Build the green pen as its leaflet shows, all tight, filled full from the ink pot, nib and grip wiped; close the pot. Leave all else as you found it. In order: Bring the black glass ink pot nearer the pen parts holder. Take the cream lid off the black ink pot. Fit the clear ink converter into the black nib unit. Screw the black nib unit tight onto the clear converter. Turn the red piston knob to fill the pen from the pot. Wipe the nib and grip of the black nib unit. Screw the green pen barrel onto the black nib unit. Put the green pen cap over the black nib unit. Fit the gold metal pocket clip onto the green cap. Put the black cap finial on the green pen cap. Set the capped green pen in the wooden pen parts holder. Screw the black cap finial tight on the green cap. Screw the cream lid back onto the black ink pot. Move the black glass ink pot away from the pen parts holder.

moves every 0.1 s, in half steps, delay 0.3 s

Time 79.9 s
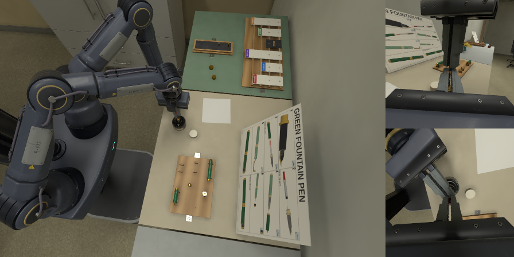C566 R471693357500600501593500464005e403608327 L472697356538500408408500462005e442618412

R499498498
hold
hold
R497498497500500500509
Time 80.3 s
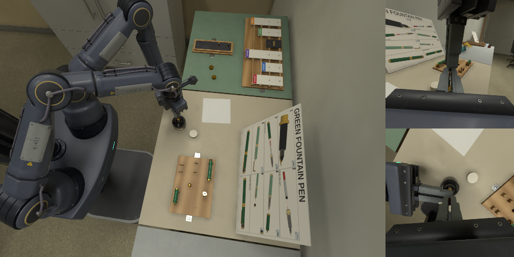C566 R471693357500600500559500419005e401610329 L472697356538500408408500462005e442618412

hold
hold
hold
R498498500500474500500
R498500500500432500500
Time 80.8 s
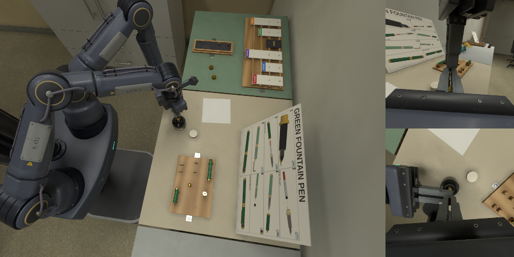C566 R471693357500600500557500418009e401610329 L472697356538500408408500462005e442618412

R499498498500400500500
R499498498500390500500e514488485
R499498498500388498500
R498498500500388498500
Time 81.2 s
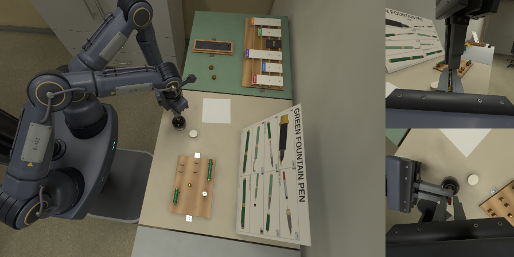C566 R471693357500600500580500440014e403608327 L472697356538500408408500462005e442619412

R498498500500388500500
R497498497500386500500
R497498497500390500500 L499498498
R499498498500388500500
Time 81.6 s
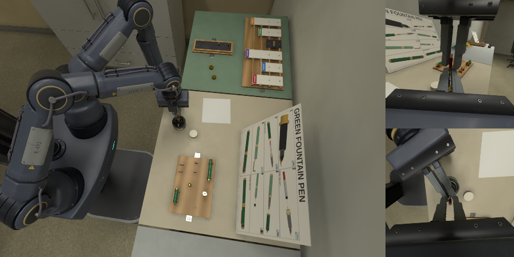C566 R471693357500600500598500518014e406605323 L472697356538500408408500462005e442619412

R498498500500386500500e521496480
R499498498500386500500
R496498499500386500500
R499498498500390500500
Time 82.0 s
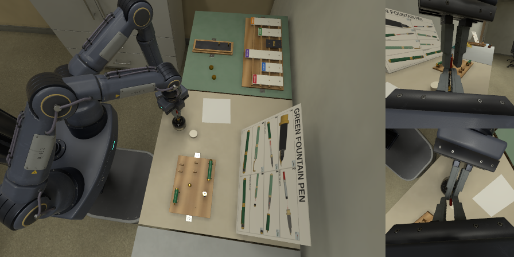C566 R471693357500600500555500584014e410602318 L472697356538500408408500462005e442618412

R499498498500386500500
R498500500500386500500
R498498500500386500500
R497498497500386500500
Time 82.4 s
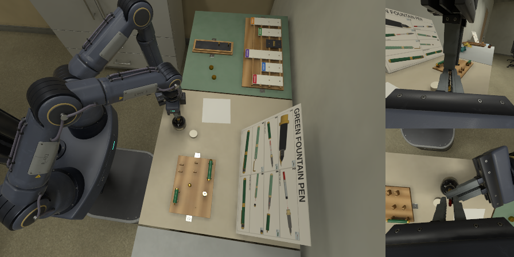C566 R471693357500600500476500597014e415601312 L472697356538500408408500462005e442618412

R497498497500388500500e519502482
R496498499500388500500
R498498500500390500500
R499498498500386500500
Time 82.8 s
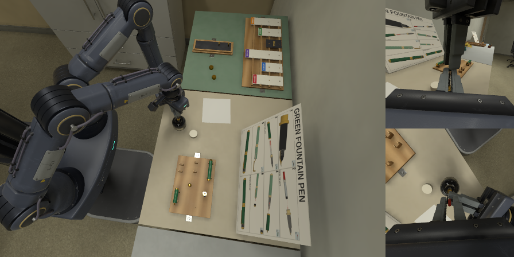C566 R471693357500600500418500557014e419601308 L472697356538500408408500462005e442618412

R499500498500410500500
R499500498500456500500
hold
R496498499
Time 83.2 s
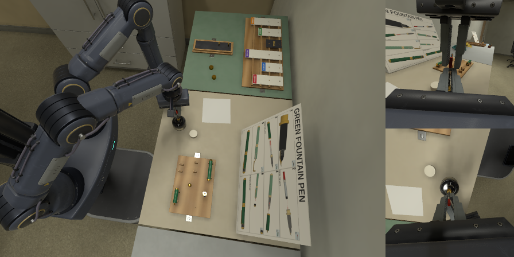C566 R471693357500600500402500479014e423602304 L472697356538500408408500462005e443618412

R496498499500500500493
hold
hold
hold
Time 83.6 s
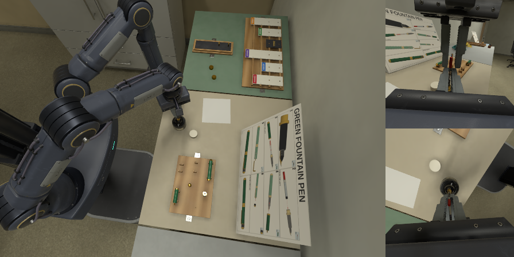C566 R471693357500600500408500460014e424602302 L472697356538500408408500462005e443618412

hold
hold
R497498497500526500500
R497498497500568500500
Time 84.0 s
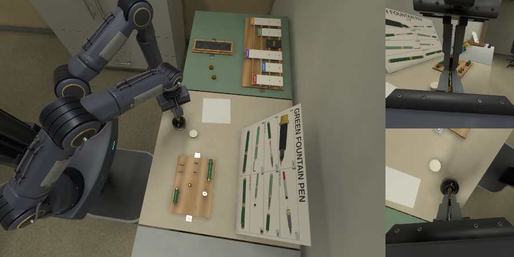C566 R471693357500600500408500460005e424602302 L472697356538500408408500462005e443618412

R497498497500600500500
R496498499500610500500
R496498499500616500500
R497498497500614500500
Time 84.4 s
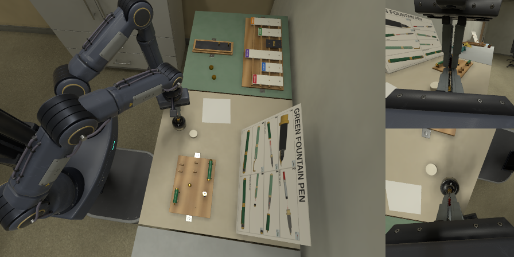C566 R471693357500600500400500499005e422601305 L472697356538500407407500462005e443618412

R497498497500614500500e474502531
R497498497500610500500
R497498497500612500500
R497498497500614500500
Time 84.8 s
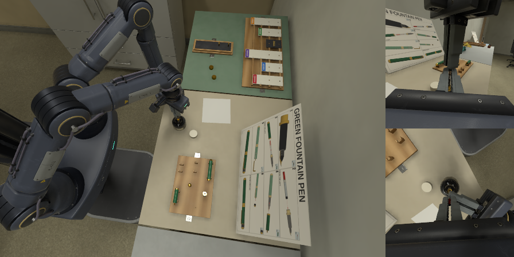C566 R471693357500600500425500567005e419601308 L472697356538500408408500462005e443618412

R497498497500614500500
R497498497500612500500
R497498497500614500500
R497498497500612500500
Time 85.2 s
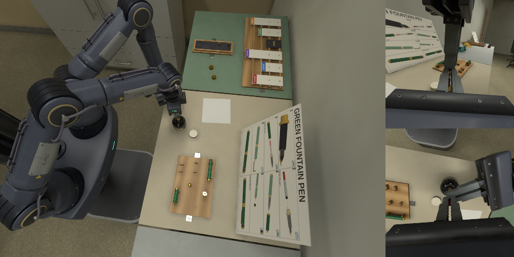C566 R471693357500600500497500600005e414601314 L472697356538500408408500462005e442618412

R497498497500610500500
R497500497500610502500e479518530
R497500497500612502500
R497498497498612500500
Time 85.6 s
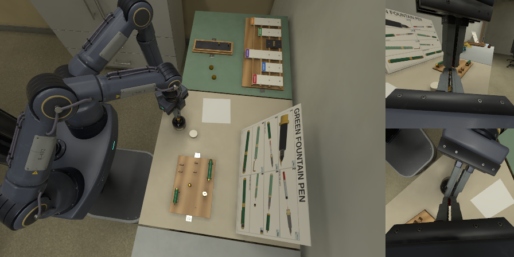C566 R471693357500600501572499570005e410602319 L472697356538500408408500462005e442618412

R497498497498614500500
R497498497500612500500
R497498497500612500500
R497498497500612500500
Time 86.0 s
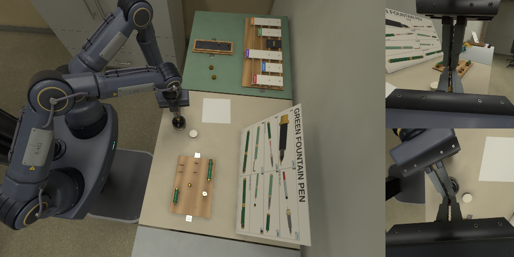C566 R471693357500600500600500496005e405606324 L472697356538500408408500462005e442618412

R497500497500590500500
R497498497498544500500
hold
R497498497500500500500
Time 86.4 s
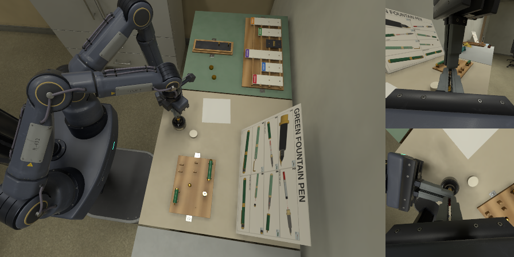C566 R471693357500600501566500425005e402609328 L472697356538500408408500462005e442618412

hold
hold
hold
R497500497500500502509
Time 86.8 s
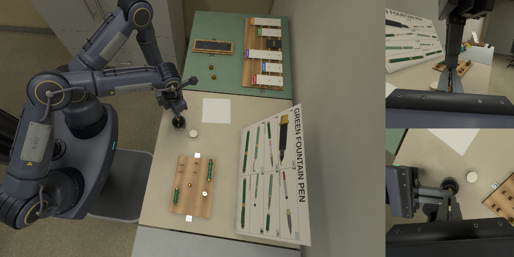C566 R471693357501600500557500418005e401609329 L472697356538500408408500462005e442618412

hold
hold
R497498497500498500500
hold
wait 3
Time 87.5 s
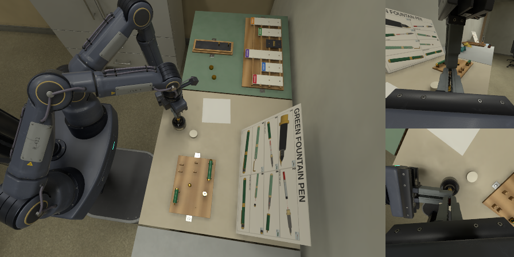C566 R471693357500600500557500418005e402610329 L472697356538500408408500462005e442618412

R497498497500476500500
R497498497500432500500e506496493
R499498498500398500500
R498498500500390500500
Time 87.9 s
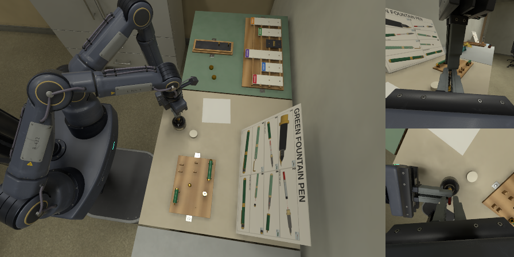C566 R471693357500600500559500419014e402609329 L472697356538500408408500462005e442618412

R498498500500388498500
R499498498500386498500
R499498498500388500500
R499498498500386500500
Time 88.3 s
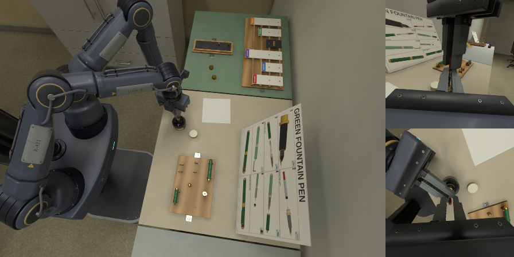C566 R471693357500600500597500477014e404606325 L472697356538500408408500462005e442618412

R498498500500388500500
R496498499500388500500e519492482
R498498500500388500500
R499498498500388500500
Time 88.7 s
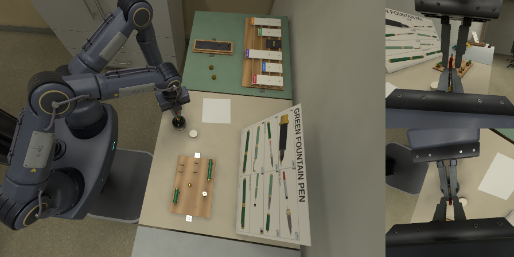C566 R471693357500600500588500547014e407604321 L472697356538500408408500462005e442618412

R499500498500386500500
R497498497500388500500
R497498497500388500500
R498498500500388500500
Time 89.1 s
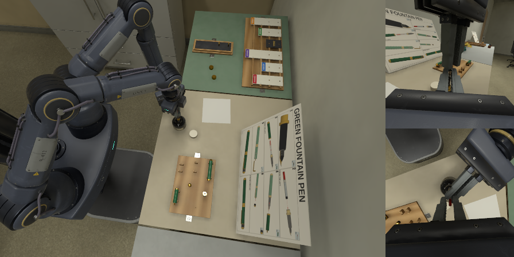C566 R471693357500600500526500596014e412602317 L472697356538500408408500462005e442618412

R499500498500388500500e521502480
R499498498500388500500
R497498497500386500500
R499498498500388500500
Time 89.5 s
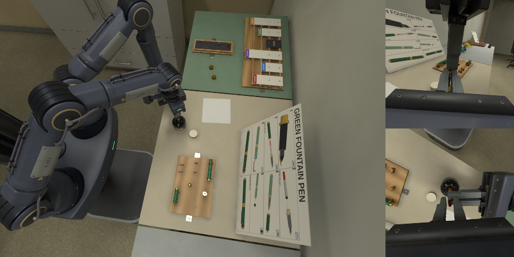C566 R471693357500600500439500579014e417601310 L472697356538500408408500462005e442618412

R498498500500388500500
R498498500500388500500
R496498499500410500500
R499498498500456500500
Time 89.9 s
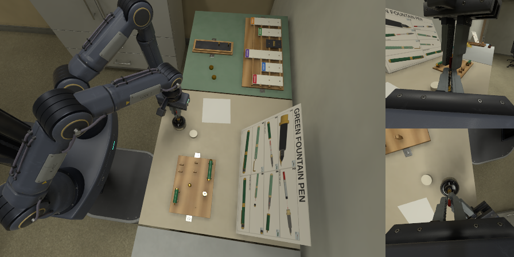C566 R471693357500600500402500519014e421601306 L472697356538500408408500462005e442618412

hold
hold
R496500499500500500493
hold
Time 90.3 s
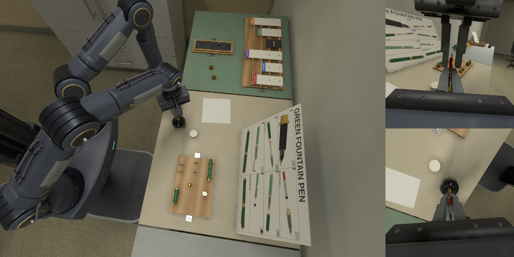C566 R471693357500600500408500460014e424602302 L472697356538500408408500462005e442618412

hold
R499498498
hold
hold
R497498497500526500500
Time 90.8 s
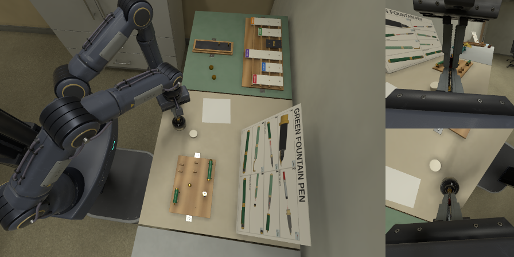C566 R471693357500600500408500460005e424602302 L472697356538500408408500462005e442618412

R497498497500568500500
R497498497500602500500e476496525
R497498497500614500500
R497498497500612500500
R497498497500616500500
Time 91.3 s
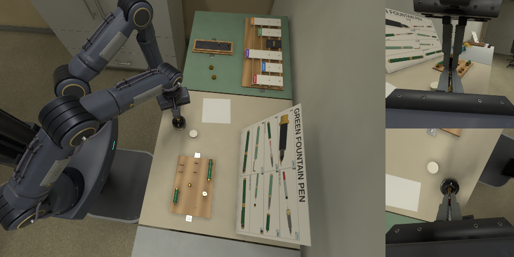C566 R471693357500600500402500480005e423602303 L472697356538500407407500462005e443618412

R497498497500614500500
R497498497500616500500
R497498497500616500500
R497498497500612500500
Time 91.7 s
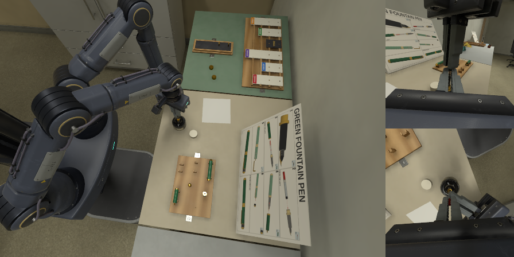C566 R471693357500600500418500557005e418601308 L472697355538500407407500462005e442618412

R497498497500612502500
R497498497500614502500e476510531
R496498499500614500500
R496498499498614500500
